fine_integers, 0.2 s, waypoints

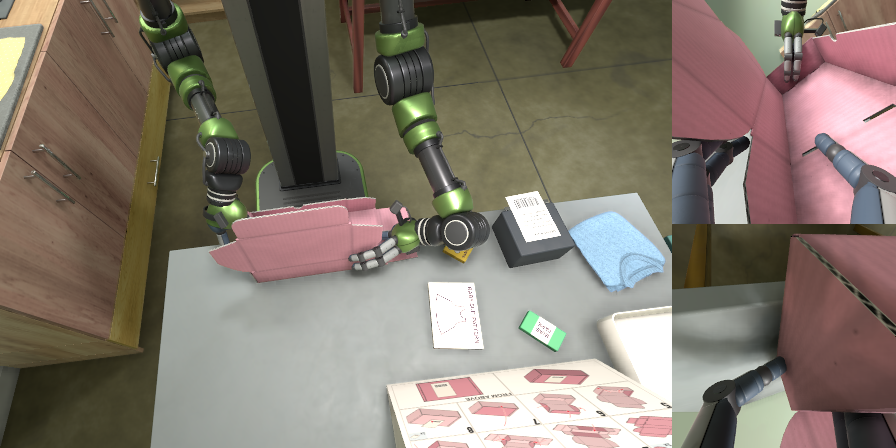R 491 -121 29, 62 32 -71, -19 95 26, 3, tips 0 -5 140, 12 16 143, -12 15 147. L 519 115 44, 11 -97 -22, -72 8 -69, 72, tips 0 43 145, 12 -49 146, -12 -45 147. Base. Camera 843 67 819, -46 1 -89, 12 99 -5
49084,-12120,2879,-1099,24034,4096,316,0,-476,14005,1152,1614,14337,-1152,1485,14713,51942,11526,4354,9455,-19619,16416,7247,0,4267,14533,1152,-4873,14618,-1151,-4507,14699,0,0,0

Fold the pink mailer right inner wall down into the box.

48861,-12037,2309,-1385,24000,4608,22,0,874,13305,1151,764,14037,-1151,-765,13713,52031,11493,3874,9085,-19802,16798,7866,0,5319,14534,1152,-4146,14626,-1151,-4543,14710,-3,-5,-1
